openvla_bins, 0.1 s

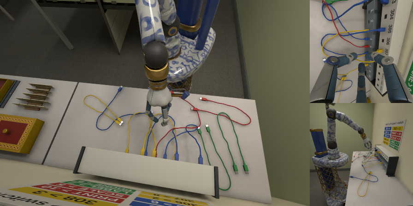R 26 65 558, 9 82 57, -64 49 -59, 23, tips 0 -20 147, 17 10 147, -17 10 146. Base. Camera 1566, -5 -42 -90

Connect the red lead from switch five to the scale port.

134 119 137 144 114 114 42 128 128 128 128 128 128 128 128 128 128 128 128
